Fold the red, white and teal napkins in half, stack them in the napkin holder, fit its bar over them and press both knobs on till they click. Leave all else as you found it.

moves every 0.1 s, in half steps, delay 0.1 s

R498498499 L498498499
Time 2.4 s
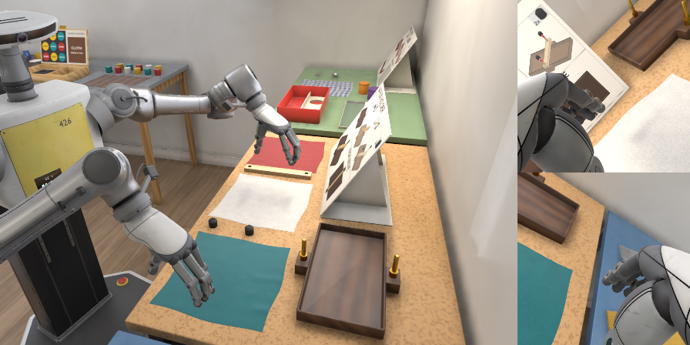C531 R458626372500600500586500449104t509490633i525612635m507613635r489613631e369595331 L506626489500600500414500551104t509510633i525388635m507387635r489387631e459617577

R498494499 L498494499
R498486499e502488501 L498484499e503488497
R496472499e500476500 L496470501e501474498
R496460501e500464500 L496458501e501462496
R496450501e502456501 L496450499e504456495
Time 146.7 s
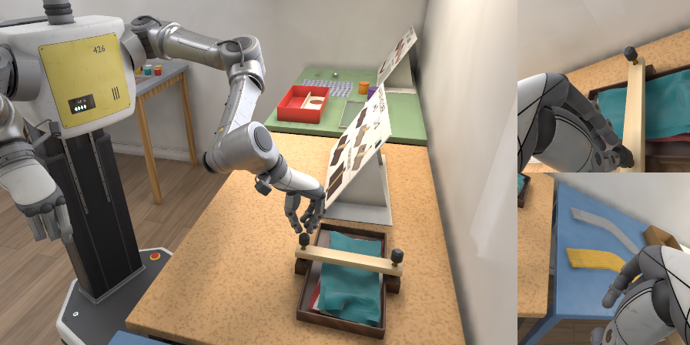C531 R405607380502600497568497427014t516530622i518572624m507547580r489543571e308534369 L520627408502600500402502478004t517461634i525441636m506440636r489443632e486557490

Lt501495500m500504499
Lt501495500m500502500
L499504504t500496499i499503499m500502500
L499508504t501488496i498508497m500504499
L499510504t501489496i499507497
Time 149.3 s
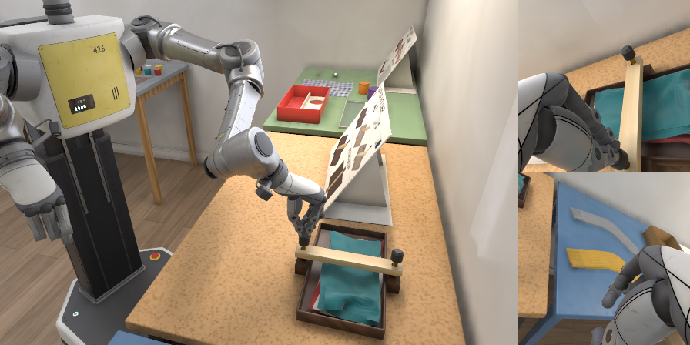C531 R405607380502600497568497427014t516530622i518572624m507547580r489543571e308534369 L520629407503600500402503478000t517457635i524448635m506448634r489448632e486559490

R499498504 L497472510t496523500i500475499m500479500r500479499
L495462517500504500500i499484499m500486499r500491498
L490454526499508502500r500496498
Re501504498 L487444538499510502500i500498500e529456538
L482436547501512502500
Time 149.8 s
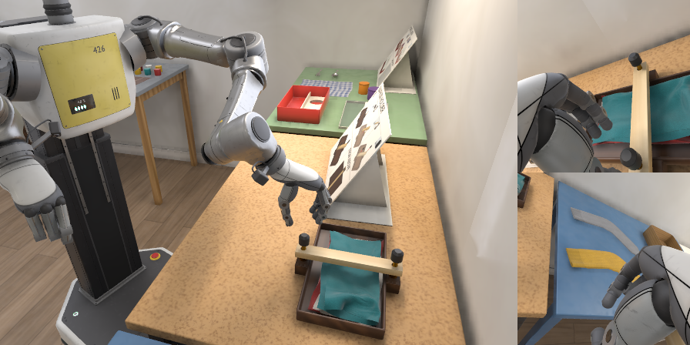C531 R405607380502600498568497427014t516530622i518572624m507547580r489543571e308534369 L519622410503600500402503481047t513481634i525418636m507418635r489420631e490554495

L478438554502514501500m500499500
L477446558501514502500
L478468554501514502500
L483488543501512502500
L491498524
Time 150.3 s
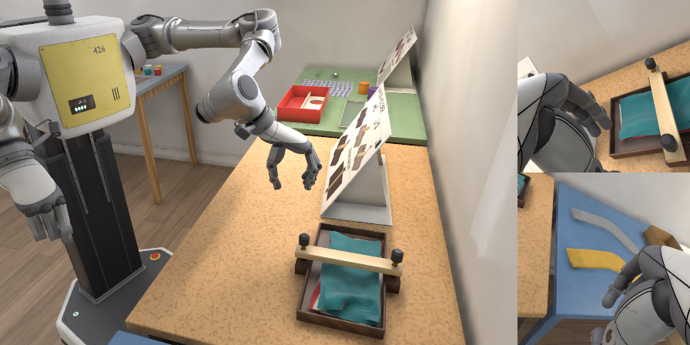C531 R405607380502600498568497427014t516530622i518572624m507547580r489543571e308534369 L513608423503600499400502493049t513482634i525417636m507417636r489417631e498543510

hold
L499500504
hold
hold
hold
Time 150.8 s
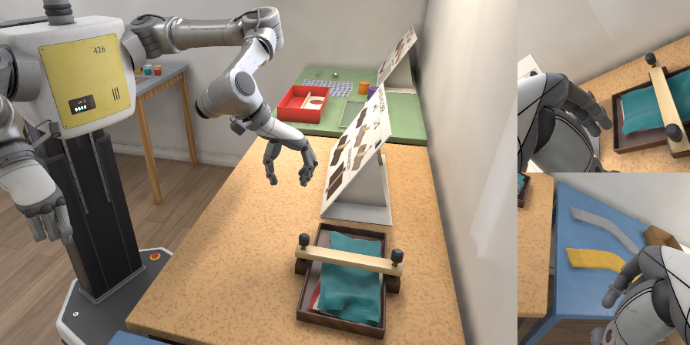C531 R405607380502600498568497427014t516530622i518572624m507547580r489543571e308534369 L512608426502600500400502496049t513482634i525417636m507417636r489417631e500542513

hold
hold
hold
hold
hold
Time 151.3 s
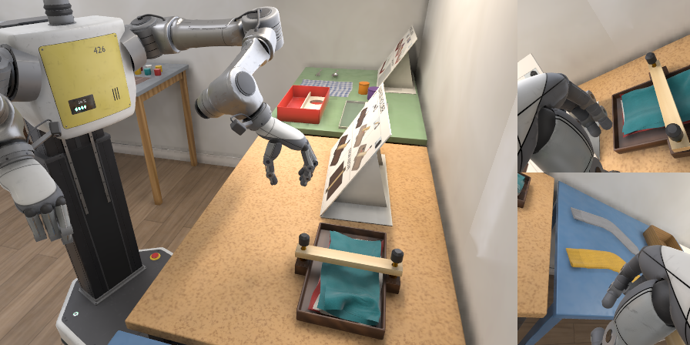C531 R405607380502600497568497427014t516530622i518572624m507547580r489543571e308534369 L512608426501600500400501496049t513482634i525417636m507417636r489417631e500542513

hold
hold
hold
hold
hold
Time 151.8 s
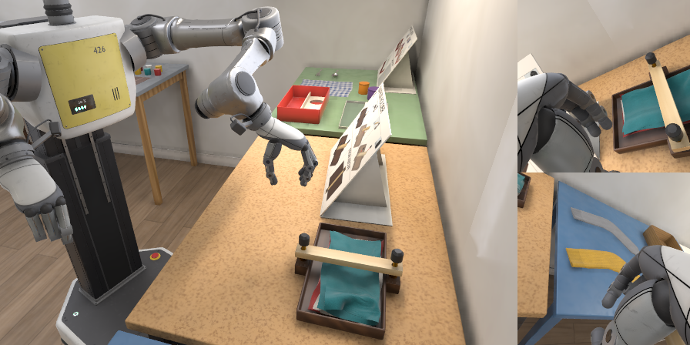C531 R405607380502600497568497427014t516530622i518572624m507547580r489543571e308534369 L512608426501600500400501496049t513482634i525417636m507417636r489417631e500542513

done
